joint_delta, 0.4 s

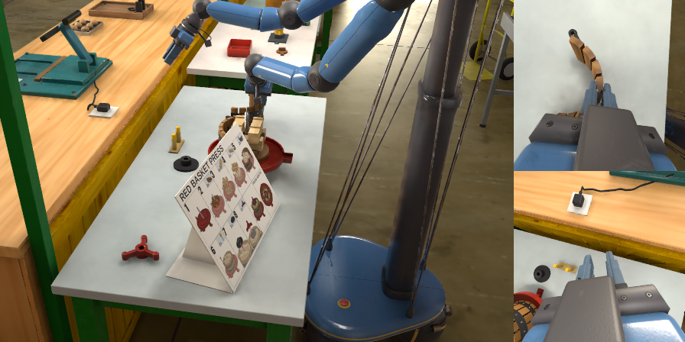R joints 5 47 49 19 -64 -33, 812 -211 1025, 55 25 -80, 42 -91 0, 26. L joints -40 28 58 29 -68 -61, 466 -240 879, -5 -54 -84, -100 8 0, 13. Torso joints 765. Base. Camera 225 1673 1761, 11 -84 -53, -99 -15 3

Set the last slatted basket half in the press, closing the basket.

R500499501500500500500 L509400766479377585487 B500500500
